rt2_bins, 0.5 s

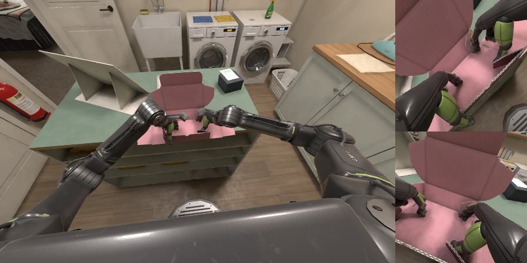R 494 -66 875, 0 41 -91, 100 1 0, 60, tips 15 12 125, 24 87 126, 6 86 125, -10 40 63, -21 39 57. L 451 69 879, -23 0 -97, -95 21 22, 84, tips 15 2 124, 24 -96 126, 6 -97 125, -10 -40 66, -22 -39 60. Base. Head -6 55. Camera 92 -10 1402, 57 -6 -82, -11 -99 0

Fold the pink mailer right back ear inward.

0 126 128 128 128 128 128 79 128 124 128 128 128 128 128 130 128 128 129 127 128 129 128 128 128 128 128 128 128 31 128 128 128 128 128 128 128 129 128 128 128 128 128 128 128 128 128 128 128 128
